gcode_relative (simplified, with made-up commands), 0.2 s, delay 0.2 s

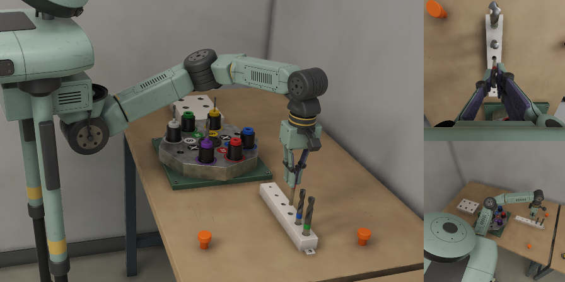R 640 -384 132, -1 0 -100, -98 19 1, 9. Base. Camera -100 -1281 787, 44 78 -44, 88 -46 5

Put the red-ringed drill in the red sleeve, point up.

G91 G1 X-1.2 Y43.7 Z16.9 A0.0 B0.0 C0.0 S0.0
